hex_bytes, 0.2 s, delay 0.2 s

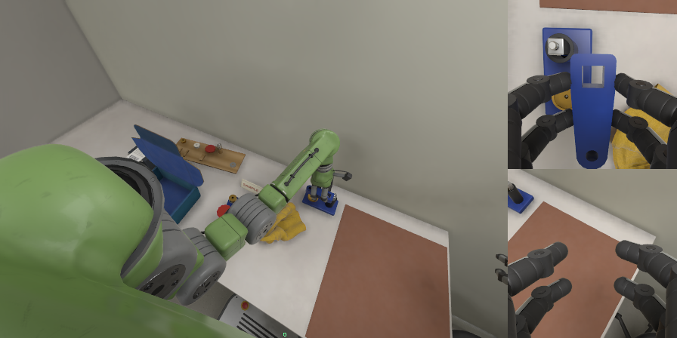R 595 499 105, -5 71 70, 100 0 7, 40, tips 18 -28 146, 18 28 147, -18 28 147, -18 -28 147. L 261 669 398, 22 97 -11, -47 0 -89, 31, tips 18 24 146, 18 -24 146, -18 -21 145, -18 22 146. Base. Head 31 52. Camera 1660, 0 79 61, 100 0 0

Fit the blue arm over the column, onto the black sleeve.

8027FB7FE800800800AEC800800800800800800800800800800800800850786815800800800DF1800800800800800800800800800800800800800800800800800
